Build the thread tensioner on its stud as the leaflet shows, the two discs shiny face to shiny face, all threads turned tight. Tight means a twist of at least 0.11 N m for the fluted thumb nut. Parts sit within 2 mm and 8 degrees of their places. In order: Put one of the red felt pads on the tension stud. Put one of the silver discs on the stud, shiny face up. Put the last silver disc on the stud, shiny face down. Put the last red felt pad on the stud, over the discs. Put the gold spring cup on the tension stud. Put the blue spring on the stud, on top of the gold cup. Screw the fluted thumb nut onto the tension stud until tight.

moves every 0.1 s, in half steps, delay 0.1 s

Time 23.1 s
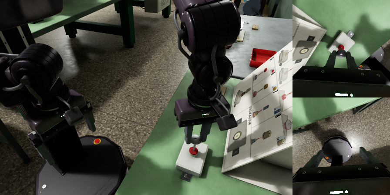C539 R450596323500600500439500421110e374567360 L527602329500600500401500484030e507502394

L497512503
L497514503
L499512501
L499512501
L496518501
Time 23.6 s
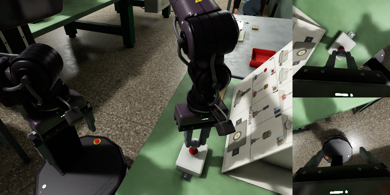C539 R450596323500600500439500421110e374567360 L528606329500600500401500484030e506504393

L496522501
L497520503
L499518501
L499514501
L497510503
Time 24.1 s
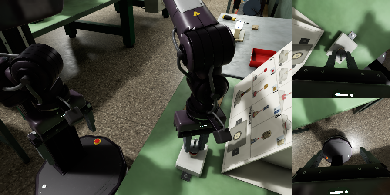C539 R450596323500600500439500421110e374567360 L528612329500600500401500484030e504508391

hold
hold
L497498500
hold
hold
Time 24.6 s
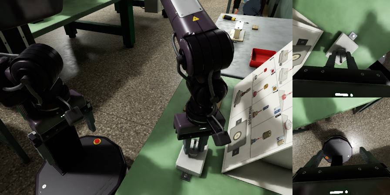C539 R450596323500600500439500421110e374567360 L528613329500600500401500484030e504509391

L497498503500500500510
L497498503500500500509
hold
hold
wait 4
L499482501
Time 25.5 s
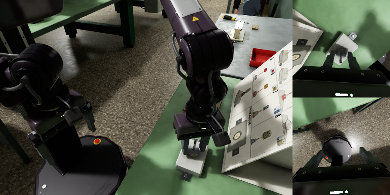C539 R450596323500600500439500421110e374567360 L528613329500600500401500484039e504509391

L499464501500500500503
L497446503
L498436507
L508440533e527460535
L518456562e534464558
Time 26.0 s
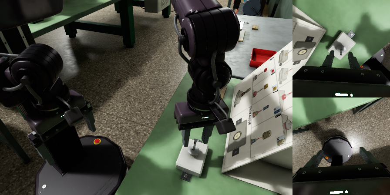C539 R450596323500600500439500421110e374567360 L528603330500600500401500484042e507503394

L524480580e533482572
L528500591e529494576
L528510593e522496577
L530510592e516498574
L530510592e512496570
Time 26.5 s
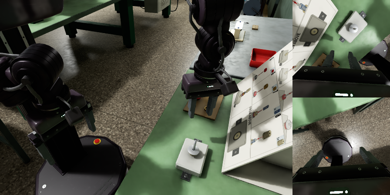C539 R450596323500600500439500421110e374568360 L535599351500600500401500484042e516497415

L527510592
L527510592
L528510591
L528510591
L528510591
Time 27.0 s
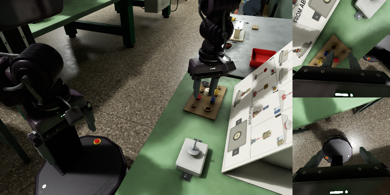C539 R450596323500600500439500421110e374568360 L544602377500600500401500484042e518496437

L527510592e492494553
L527508592
L528508591
L527510586
L522516572
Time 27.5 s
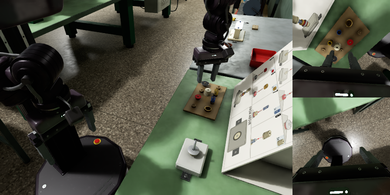C539 R450596323500600500439500421110e374567359 L552605403500600500401500484042e515496453

L514524554
L507526529
L502522509
L497512500
hold
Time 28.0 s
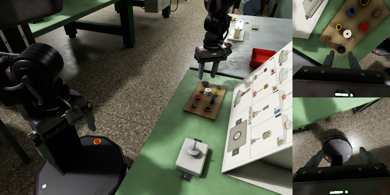C539 R450596323500600500439500421110e374567359 L556612415500600500401500484042e513498458

hold
hold
hold
hold
L499496499
L497496497
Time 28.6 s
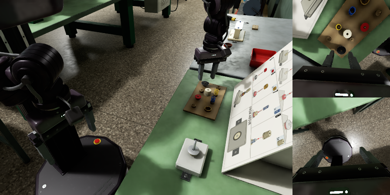C539 R450596323500600500439500421110e374567359 L556612415500600500401500484042e513498458

L497498497
hold
hold
hold
L497506500
L496516501
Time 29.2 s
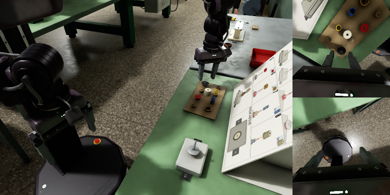C539 R450596323500600500439500421110e374567359 L556612415500600500401500484042e513498457

L496522501
L497520500
L497516500
L497510500
hold
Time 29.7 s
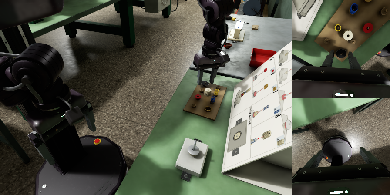C539 R450596323500600500439500421110e374567359 L556618415500600500401500484042e514501455

hold
L499498499500498500485
hold
hold
hold
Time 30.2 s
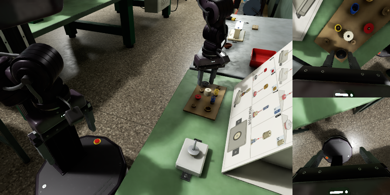C539 R450596323500600500439500421110e374567359 L556618415500600500401500483033e514502455

hold
hold
L499496501500500500494
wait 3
L497484500
L496466498
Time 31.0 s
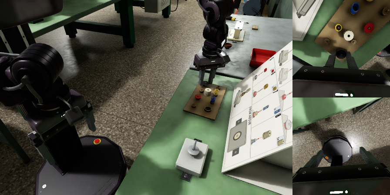C539 R450596323500600500439500421110e374567359 L556618415500600500401500484031e514502455

L493448493e498472510
L488440478
L480448448
L470464416
L465478399
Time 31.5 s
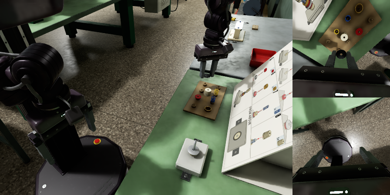C539 R450596323500600500439500421110e374567360 L554606409500600500401500483031e514496457

L464486398
L464490401e513498428
L464488401
L464486401
L464490401
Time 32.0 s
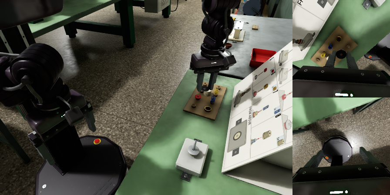C539 R450596323500600500439500421110e374567359 L545602381500600500401500484031e518495439

L465490399499500499500
L465488399
L464488401e487504409
L464488401e480502404
L465486402e473504405
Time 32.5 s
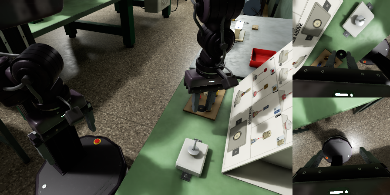C539 R450596323500600500439500421110e374567359 L536599353500600500401500484031e516497417

L466490409
L471500426
L477506445
L489512470
L496514493
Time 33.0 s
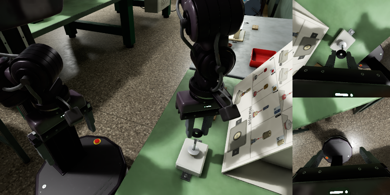C539 R450596323500600500439500421110e374567360 L528599330500600500401500483031e508500395

L499508501
hold
hold
hold
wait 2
L498500504
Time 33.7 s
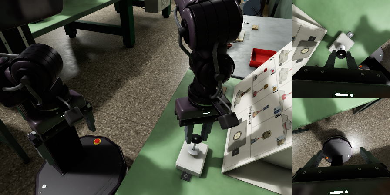C539 R450596323500600500439500421110e374567360 L528601329500600500401500484031e507501394

hold
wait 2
L497500503
L497504503
L499508501
L499510501
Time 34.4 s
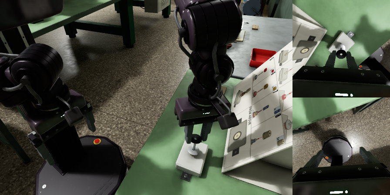C539 R450596323500600500439500421110e374567360 L528602329500600500401500484031e507502394

L497512503
L497514503
L497512503
L499512501
L499518501
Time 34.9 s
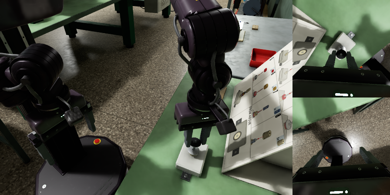C539 R450596323500600500439500421110e374567360 L528605329500600500401500484031e506504393

L497526503
L497520503
L499512501
L497510500
L496508501
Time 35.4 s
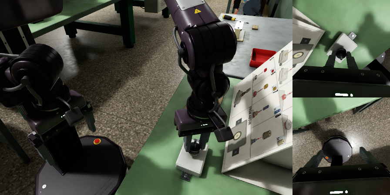C539 R450596323500600500439500421110e374567360 L528611329500600500401500484031e505507392

L497504503
hold
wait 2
L497498503500500500510
L497498503500500500508
hold
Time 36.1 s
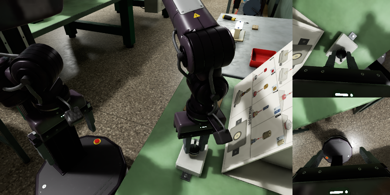C539 R450596323500600500439500421110e374567360 L528612329500600500401500484031e504508391

hold
L499498501
hold
hold
hold
L497480503
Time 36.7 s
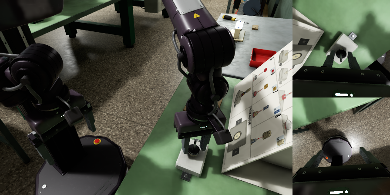C539 R450596323500600500439500421110e374567360 L528612329500600500401500484039e504508391

L497460503500500500494
L500440503
L501432513e516456521
L509450549
L519480586
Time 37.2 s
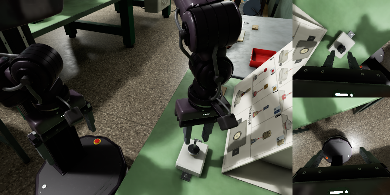C539 R450596323500600500439500421110e374567360 L528600330500600500401500484033e508501395

L525502602
L526510603
L523516603e520494579
L522516602
L524514600
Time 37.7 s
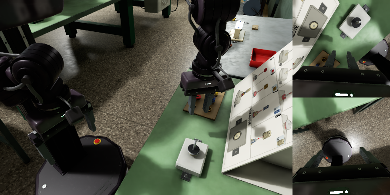C539 R451596323500600500439500421110e374567360 L535600356500600500401500483033e517497420

L525514602
L523516603
L522516599
L519520580
L513526559
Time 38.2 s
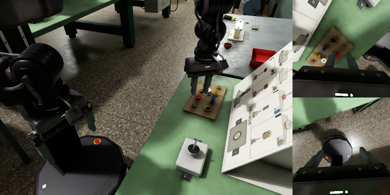C539 R450596323500600500439500421110e374567360 L542605385500600500401500484033e517497444

L506528533e498504507
L501524513
L499512501
hold
hold
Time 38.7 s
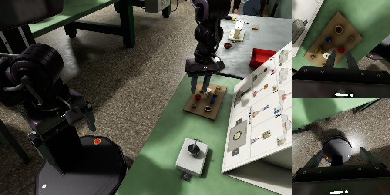C539 R450596323500600500439500421110e374568360 L544612393500600500401500484033e516499447

hold
hold
L497498497
hold
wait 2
L497506500
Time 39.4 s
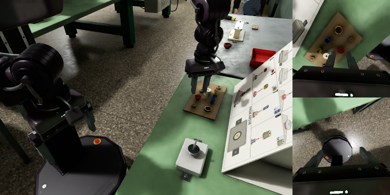C539 R450596323500600500439500421110e374568360 L544612393500600500401500484033e516499447

L497516500
L499522499
L499522499
L497516500
L496510501
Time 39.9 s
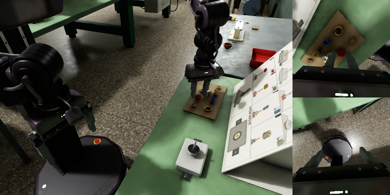C539 R450596323500600500439500421110e374568360 L544617393500600500401500484033e516501445

hold
hold
L499498499500500500486
hold
hold
hold
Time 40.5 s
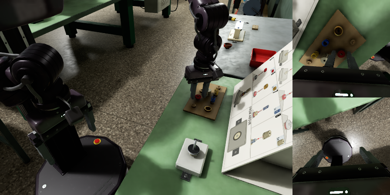C539 R450596323500600500439500421110e374568360 L544618393500600500401500484033e517502444

hold
hold
L497498500501500499495
hold
L497498500
hold
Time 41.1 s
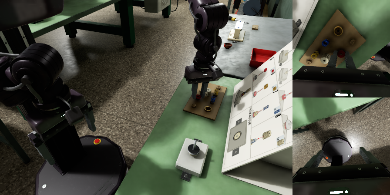C539 R450596323500600500439500421110e374568360 L544618393500600500401500484023e517502444

hold
L497484500
L497466500
L496448493
L492440480
L484446447
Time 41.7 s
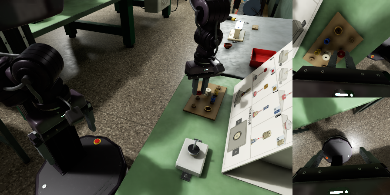C539 R450596323500600500439500421110e374568360 L544612392500600500401500484023e516499447

L476460417500502500500e510486440
L472474401
L471482397
L469486398
L471486400
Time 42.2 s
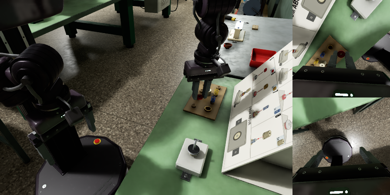C539 R450596323500600500439500421110e374567360 L538602370500600501401500484023e518497432

L469486401
L469486401e479502406
L472484401e472502404
L475486407e466506409
L477496424e464510425
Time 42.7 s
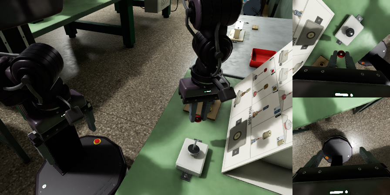C539 R450596323500600500439500421110e374567359 L531598342500600500401500484023e514498407

L483504445e469512436
L490510471
L498514491
L499510501
hold
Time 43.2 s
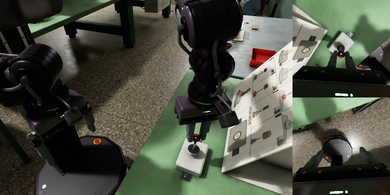C539 R450596323500600500439500421110e374567360 L528600329500600500401500484023e507501393

hold
hold
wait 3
L498500504
hold
hold
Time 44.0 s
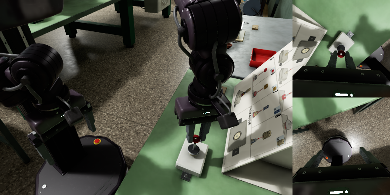C539 R450596323500600500439500421110e374567360 L528601329500600500401500484023e507501394

hold
L499500501
L499504501
L499508501
L499510501
L497512503
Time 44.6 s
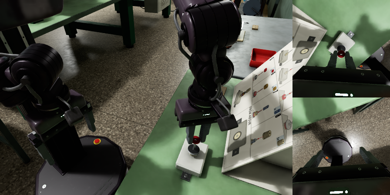C539 R450596323500600500439500421110e374567360 L528602329500600500401500484023e507502393

L497512503
L497512500
L497514500
L499520501
L497526503
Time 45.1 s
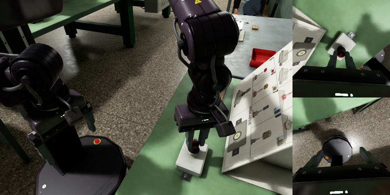C539 R450596323500600500439500421110e374567360 L528607329500600500401500484023e506504392

L497522503
L499512501
L497504503
L497500503
hold
